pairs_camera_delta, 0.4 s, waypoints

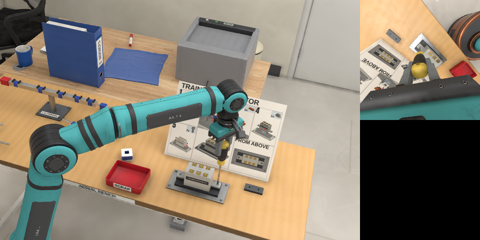R 145 100 1506, -5 78 63, -78 36 -51, 31. Camera 1230, 6 -78 -63

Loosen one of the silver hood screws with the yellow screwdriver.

position x=+2 y=-2 z=-2 rotation rx=-2.5 ry=+35.8 rz=+29.6 grip=-9
